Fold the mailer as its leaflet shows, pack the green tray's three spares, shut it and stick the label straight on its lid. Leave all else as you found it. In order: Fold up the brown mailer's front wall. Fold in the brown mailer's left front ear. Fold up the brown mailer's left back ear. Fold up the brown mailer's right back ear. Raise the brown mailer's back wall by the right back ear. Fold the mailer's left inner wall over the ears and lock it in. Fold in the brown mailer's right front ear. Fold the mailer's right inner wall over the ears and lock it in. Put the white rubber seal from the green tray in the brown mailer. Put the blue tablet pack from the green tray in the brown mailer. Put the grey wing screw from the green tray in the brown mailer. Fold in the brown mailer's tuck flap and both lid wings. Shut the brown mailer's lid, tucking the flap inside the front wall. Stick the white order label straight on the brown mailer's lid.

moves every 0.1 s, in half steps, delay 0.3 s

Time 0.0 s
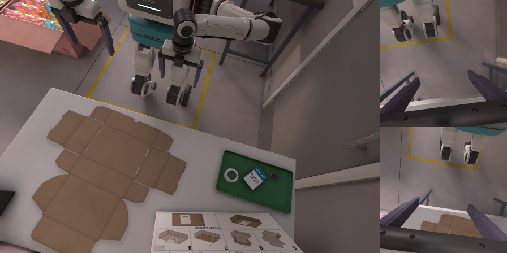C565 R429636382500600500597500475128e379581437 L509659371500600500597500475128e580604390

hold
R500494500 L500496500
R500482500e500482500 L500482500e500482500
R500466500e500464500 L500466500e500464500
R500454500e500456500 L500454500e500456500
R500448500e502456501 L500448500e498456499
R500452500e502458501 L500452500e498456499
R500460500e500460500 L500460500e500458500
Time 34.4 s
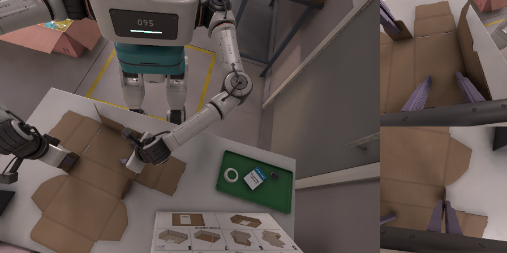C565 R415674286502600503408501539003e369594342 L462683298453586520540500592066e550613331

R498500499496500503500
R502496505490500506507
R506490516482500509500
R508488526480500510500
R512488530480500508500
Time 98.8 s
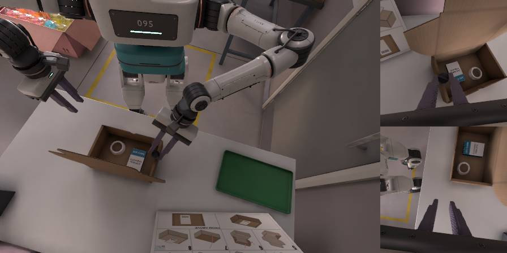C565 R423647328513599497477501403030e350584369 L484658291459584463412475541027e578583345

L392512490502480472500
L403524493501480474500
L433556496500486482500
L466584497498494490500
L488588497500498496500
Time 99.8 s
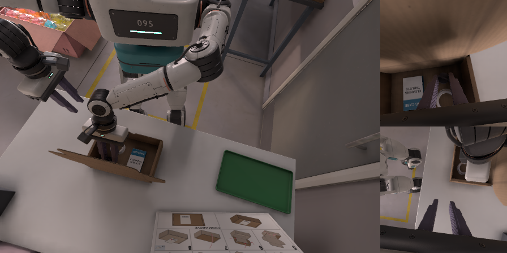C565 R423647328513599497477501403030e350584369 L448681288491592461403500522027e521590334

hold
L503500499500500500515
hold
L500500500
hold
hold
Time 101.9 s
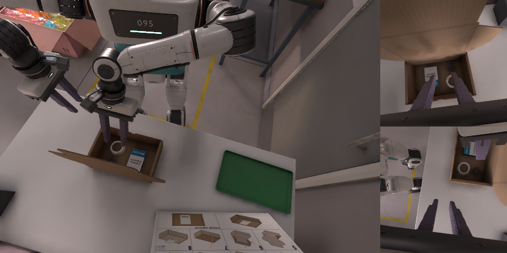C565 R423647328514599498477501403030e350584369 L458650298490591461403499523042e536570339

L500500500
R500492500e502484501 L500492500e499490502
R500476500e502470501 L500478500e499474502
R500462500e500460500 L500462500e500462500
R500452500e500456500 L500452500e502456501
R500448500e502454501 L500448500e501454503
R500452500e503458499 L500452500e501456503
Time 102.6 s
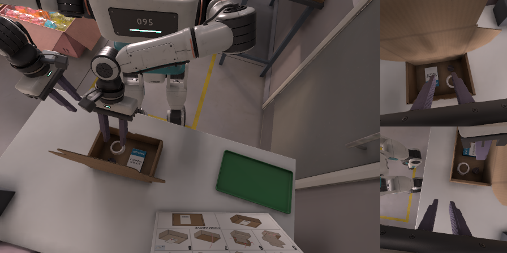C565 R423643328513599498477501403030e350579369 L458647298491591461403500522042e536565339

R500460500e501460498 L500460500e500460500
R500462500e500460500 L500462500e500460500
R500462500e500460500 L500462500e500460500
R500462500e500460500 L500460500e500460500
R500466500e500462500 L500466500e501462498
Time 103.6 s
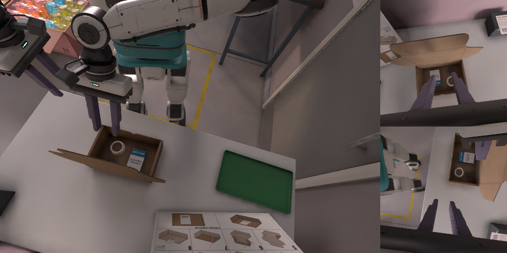C565 R423622328513599498477501403030e350558369 L458625298491591461403500523042e536545339

hold
B501500497
B503500486
B507500469
R497500501 L497500501 B510500455
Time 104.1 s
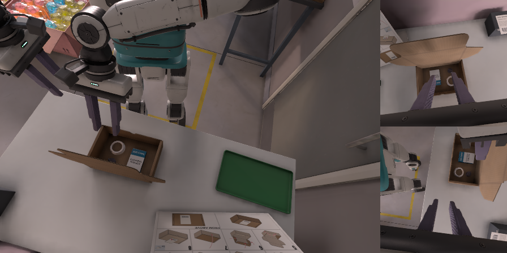C565 R423622328513599498477501403030e350558369 L458625298491591461403500523042e536545339

R497500501500502500500 L496500500 B511499453
B509499462
B505500480
hold
R503500499 L504500500
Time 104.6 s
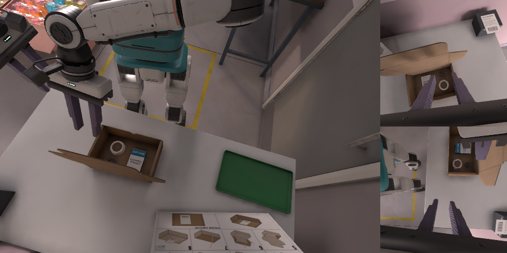C565 R411622331513599495463501407030e344558384 L441625297485592462407500535042e523545326

hold
L500500500
R500500500
hold
hold
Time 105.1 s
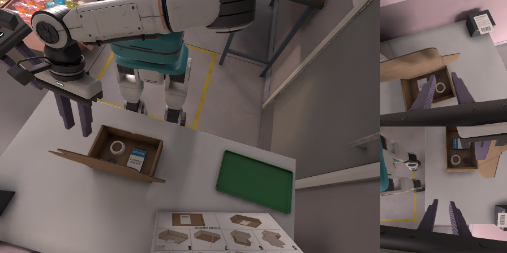C565 R409622332513599495461501408030e344558384 L440625297485591463407500537042e523545326

hold
L524494501500514496500
R502498496 L553486501499528493500
R517490479 L582478500499542488500
R532482458502498501500 L603472499499554484500
R548472432503496499500 L613472497500560482500
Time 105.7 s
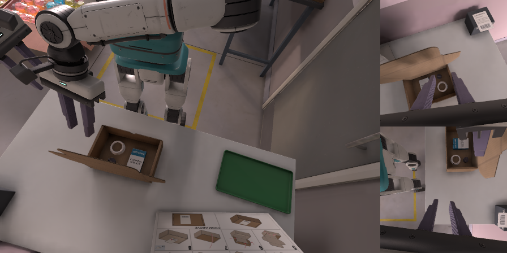C565 R409622332513599495461501408030e344558384 L445624297483592464412502547042e530544325

R563464415503496499500 L610476493500562482482
R568460406502494501500 L601490480503562479500
R568462404502494501470e585464417 L591504464506560478500
R568468404503494499500e591474422 L573520444511558477500
R566474405505492498500e596490424 L563534428514558476500
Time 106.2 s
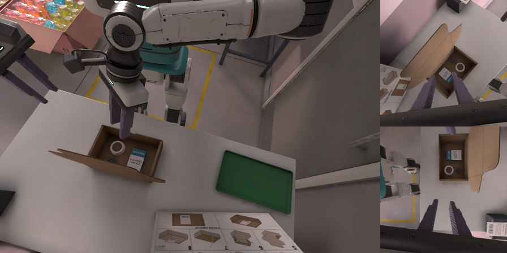C565 R425613310512599499465503406030e359548364 L477618294481595475457514589024e560547328

R562484408505490498500 L553544421516556477500
R560494411507488499500 L549544421516552477500
R552500425507488499500 L540536431512544479500
R539502441504490500500 L531528446508536484500
R521502466503494499500 L518518467503522490500
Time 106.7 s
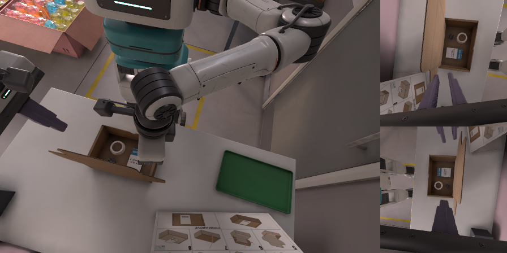C565 R441608287513599506472510404000e387547342 L491626276493600495505505600024e558558323

R506502487 L506506487500508496500
R499500497 L501500498
R498500499497500501500
hold
R500500500
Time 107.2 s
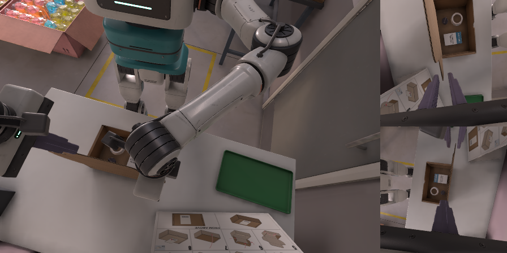C565 R447608278513599510478513403000e401551336 L496631268500600501522499597024e550562319

hold
L501498498
hold
L500500500
hold
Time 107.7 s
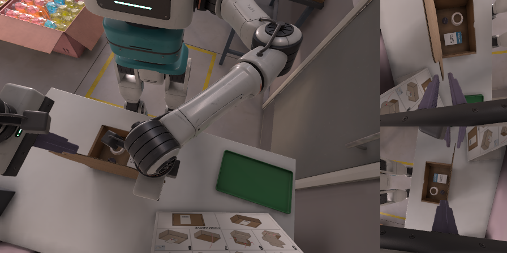C565 R447608278513599509477512403000e400551336 L496631268500600500522500598024e551562320

hold
R500502500 L498522499
R499506497 L498544499500500500497
R498512495 L498552499e500518496
R498514495500498500500 L498546499e501512498
R499512497 L500528500499500502497
R498508499
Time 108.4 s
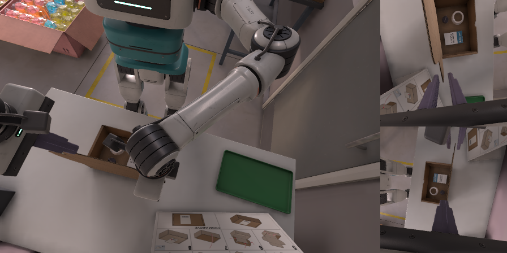C565 R447609278513599509477512403000e400552336 L496637268500600500522500597023e550565319

R501508507497500501500 L500500500500500500497
R503510517493500501500
R503508521490500502500 L499498502500500500497
R504510524488500503500 L500500500
R504516529482500505500 L501500498500500500497
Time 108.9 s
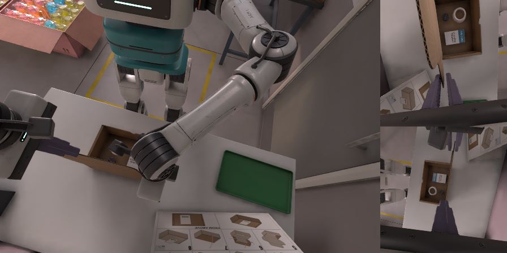C565 R447612278512599508478510403000e397551337 L496642268500600500522500598015e551566319

R506522534480500506500
R506530538479500507500 L498500499500500500497
R506538538477500507500 L499502497
R505542536478500505500e477478524
R503544530478500505500 L500500500501500498497
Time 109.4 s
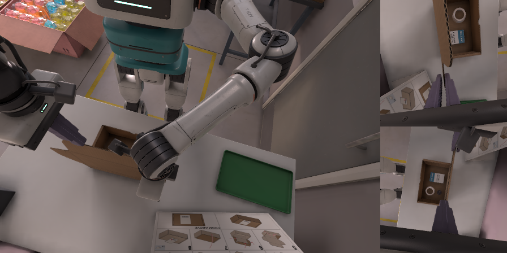C565 R449613286509599490478492403000e387545344 L496642268500600500522500597004e551566319

R502544523480502506500
R501538516482502505500
R500524509490500502500
R500508500
R496486489512500497500 L499502497500500500507
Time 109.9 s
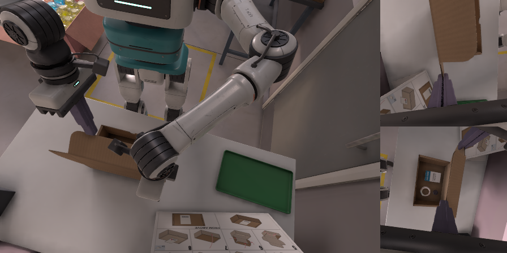C565 R451622295504595468479469407000e383539349 L496641268500600500522500598002e551566319

R494466480524500496500
R492456470531500495500
R486454464532500493540 L500502500500500500500
R458456473523500498500
R424464483513500506500
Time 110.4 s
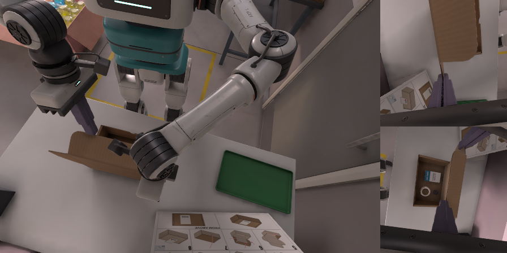C565 R450618293505597476479478405000e384541347 L496641268500600500522500598002e551566319

R404490491509500509500
R403518493507502508500e464510514
R420546495507502508500
R444562493505500507500
R471580491505500503500
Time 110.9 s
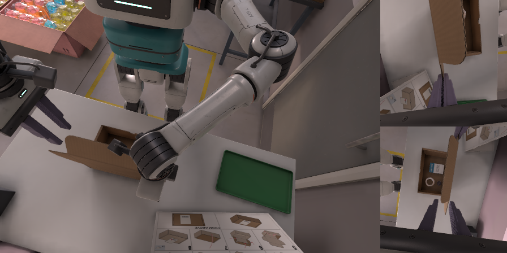C565 R433611288503600493478494403040e379545348 L496641268500600500522500598002e551566319

R489590490
R497584492503500499500
R499570493503500499497
R501552494502500501500
R500534496
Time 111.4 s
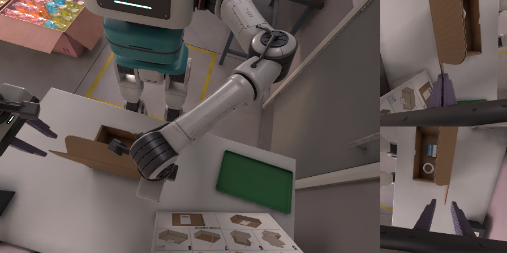C565 R422631285500600498478498402040e376554345 L496641268500600500522500598002e551566319

R501516498
R500504500500500500497
hold
R500500500501500498497
Re502494501
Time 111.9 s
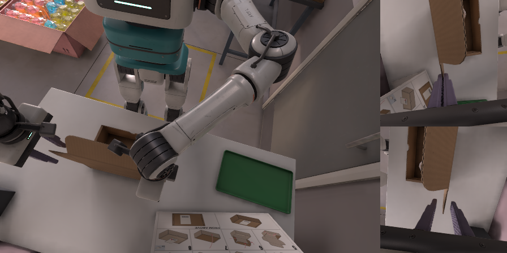C565 R422642284500600500478500402034e377558342 L496641268500600500522500598002e551566319

R500500500500500500497
hold
R500500500500500500497
hold
R501500498500500500497
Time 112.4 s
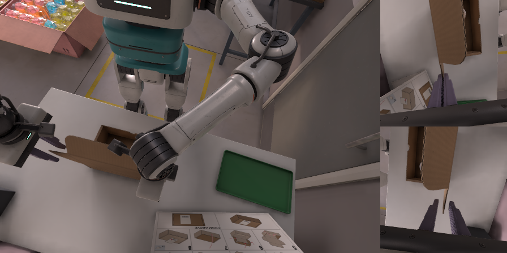C565 R422642285500600500478500402028e377558343 L496641268500600500522500598002e551566319

hold
R500500500500500500497
hold
R500500500500500500497
hold
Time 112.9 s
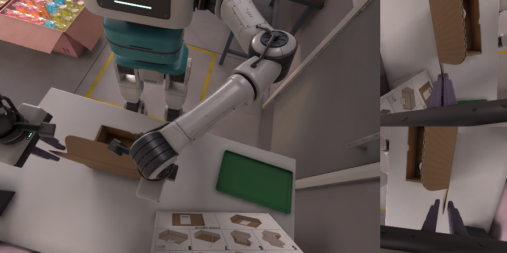C565 R422641284500600500478500402019e377558343 L496641268500600500522500598002e551566319

R500500500500500500497
hold
R500500500500500500497
hold
R501500498500500500497
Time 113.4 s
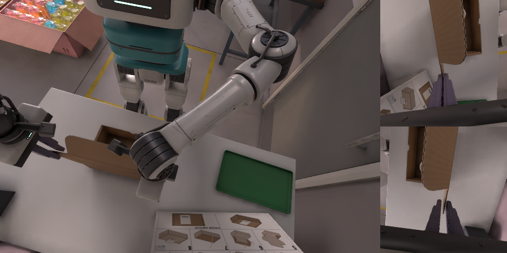C565 R422641285500600500478500402013e377558343 L496641268500600500522500598002e551566319

hold
R500502500500500500497
hold
hold
hold
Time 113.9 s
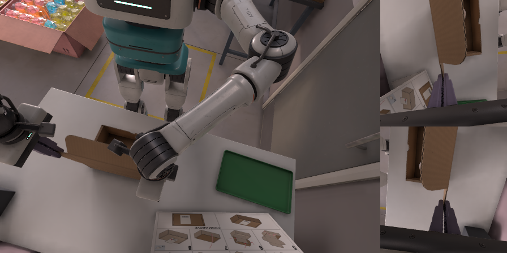C565 R422641284500600500478500402002e377558343 L496641268500600500522500598002e551566319

R501502503500508500500 L501502503500492500500
R502502510500524500507 L502502510500476500500
R507502517500544500500 L501502516500454500500
R511502523502564501500 L499502526500434500500
R519502525502578501500 L494502530500422500500
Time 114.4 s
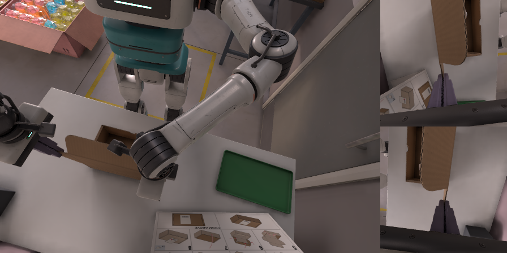C565 R422641285500600499470499405002e377557343 L496641269500600500514500599002e551565319

R524502525502584501500e512476503 L489502532502416501500
R528502520502586501500e520474501 L483502530502412501500
R532500516500588500500e523478498 L478502527500412500500
R534502512500586500500e526478497 L474502525500416500500
R535504510496582498500 L473504525496418503500
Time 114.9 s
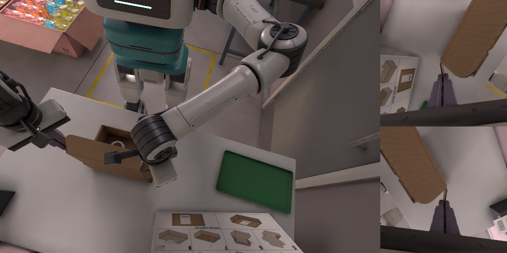C565 R427641292500600499414500448002e378552344 L494642277500600500444500583002e554562320

R532506511492572498500 L475506524493428505500
R527510513487558500500e512484503 L481510522488442507500e505476509
R519514516481542502500e500492504 L488514521481458507500e512474512
R512520521474522503500e493494505 L497520525474478508500e523482516
R508528526469508505500e493498505 L504528529470492508500e530482517
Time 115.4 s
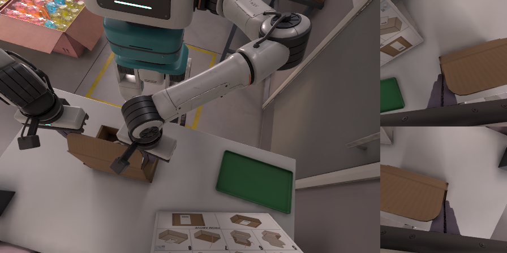C565 R436642295498600493401500517002e384545345 L488642284498600493404500527002e554557322

R506534529465502508500e500508496 L508534530467498509500
R504540529464500509500e516510485 L508540529465500508500
R503544526464500509500e529528472 L509544527463500507507
R504544520465502508507e527548462 L507544521468500507500
R503538512471502506500e530558461 L504540515473500505500
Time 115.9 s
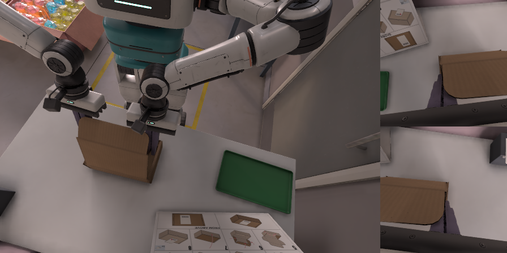C565 R439649303491592461404502526002e385545345 L488649291491592461402498517002e560552326

R503528508482500505500e520548472 L502528510482500505500
R501514503493500501500 L500516504
R500506500500500500500
L500504500503500499500
hold
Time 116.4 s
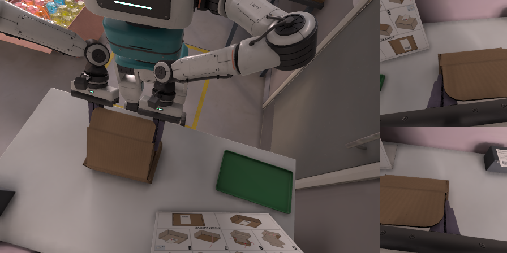C565 R440657306487579440403504526002e391555337 L489656295486579441402497518002e559560322

hold
hold
R499502497502500501515
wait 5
R501500507
R506500520
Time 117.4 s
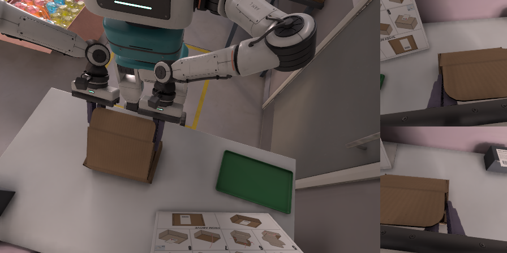C565 R439657306487580441403503526017e391556337 L489657295486579441402497518002e558560322

R509500537507500499500
R513500555522500495500e489486508
R493492561534498494500e456472527
R449480551538494496500e404462560
R433458532533484500500e396454581
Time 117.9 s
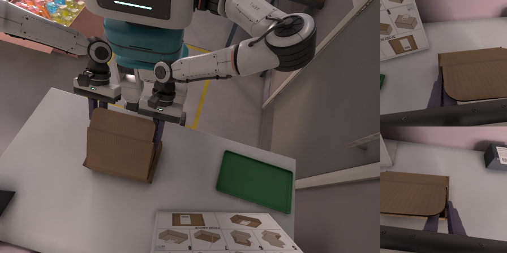C565 R441657313488582445403503526017e391555337 L489657295486579441402497518002e558560322

R462426506520464510500e437444576
R493404483508448520500
R504396473504440524500
R506394470501438525500
R507394472499438524500
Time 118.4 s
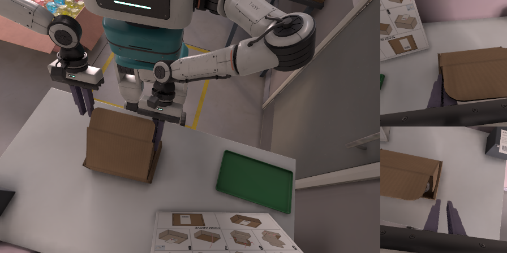C565 R432641320493594465400493501017e372541355 L489657295487580441402497518002e558560322

R512402470499436524540e504470529
R522420468501436525540
R543454465499438526540
R571502459499438524540
R591538455499436524539
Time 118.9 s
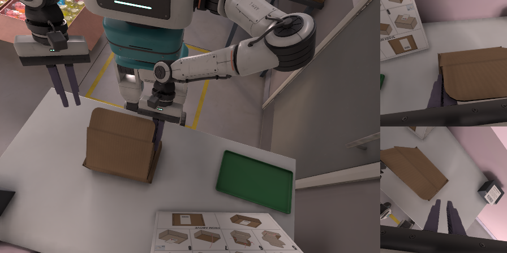C565 R434616313493592462417473450017e372533364 L489657295487580441402497518002e558560322

R599550457499438521500e585516434
R587550467498446517500e576518448
R561548485498462513500
R534542499499478506500
R515530505
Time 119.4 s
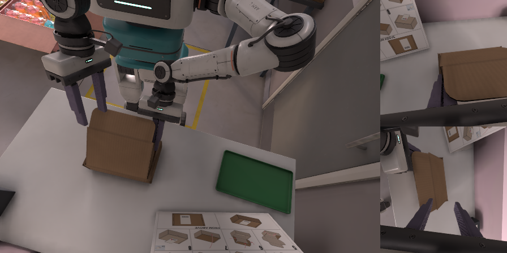C565 R456620302496591458466459415062e392535348 L489657295487580441402497518002e558560322

R504518506
hold
R501504503
R500502500500500500500
hold
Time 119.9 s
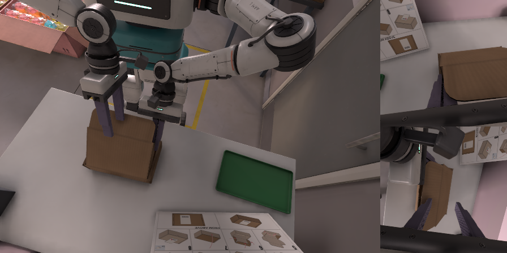C565 R462628302498590457480458411062e396538345 L489657295487580441402497518002e558560322

L501504498502498501515
hold
hold
hold
hold
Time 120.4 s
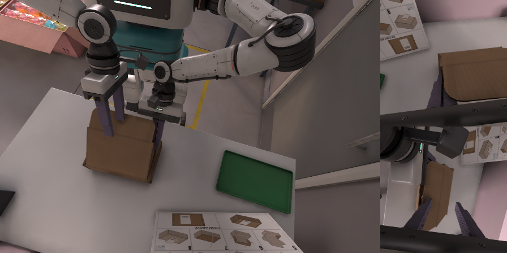C565 R462628302498590457480458411062e396538345 L489657295487580441402497518006e558560322

hold
L502498505
L504498520
R501504503 L509498537505498498500
R501516507500498500500 L512498557520498494500
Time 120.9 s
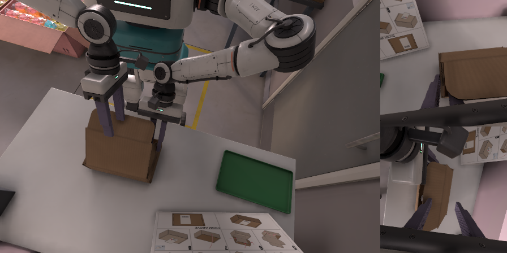C565 R462628302498590457480458411062e396538345 L490657296487580441402497517017e559560322

R500524509 L531492551535500492500
R499526511 L564480520544500492500e594478550
R500520509 L565462480547502498500e603486559
R501510503 L520442445543504512500
R500504500 L478428421539504521500
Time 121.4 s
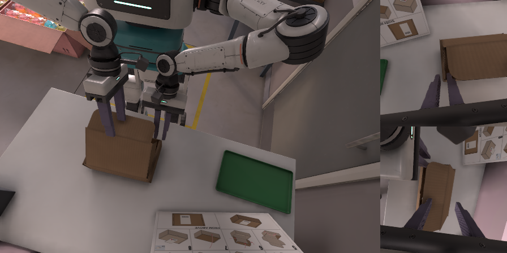C565 R462633304498590457481458411062e397539344 L500654305492594466401497516017e569556328

L465422412536506522500
L460434416534506521531
L452460426527506522500
L437502436519506520500
L424550450510504520500
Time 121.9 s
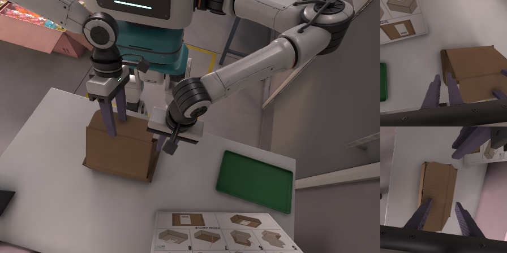C565 R463634304498591458481458411062e397539343 L495636286475597498404476515017e573558329

L415582459504502520500
L414594463500502518500
L414594463498502517500
L413594465498502517500
L421594480499502515500
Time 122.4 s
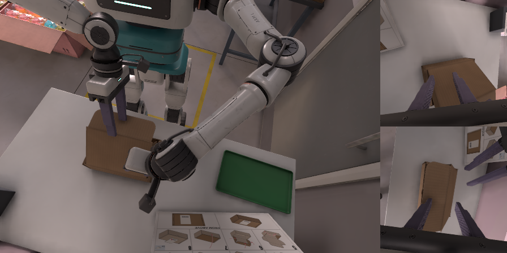C565 R463634304498591458481458411062e397539343 L474649273457590510411456516048e554574318

L435594506
L456574523496500503500
L480538524
L499512515
hold
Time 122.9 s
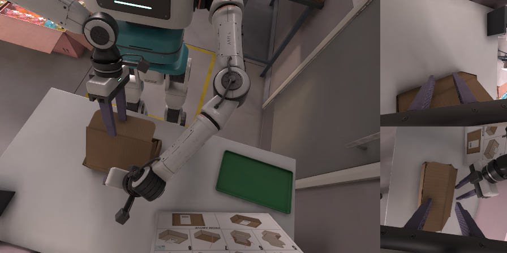C565 R463634304498591458481458411062e397539343 L454674272448585512417447518048e537593317

hold
hold
R499518502
R500534504
R500540500
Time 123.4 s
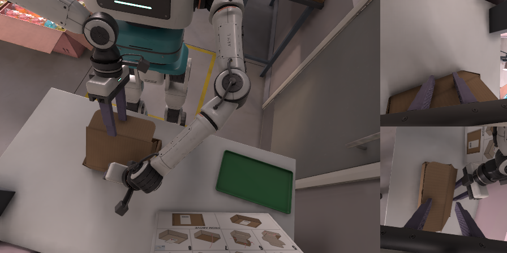C565 R463634304498591458481458411062e397539343 L455674273448585511417447518048e539593317

R499540493
R497536488
R496530485
R496528480500500500500
R495524478503500499500e505512494
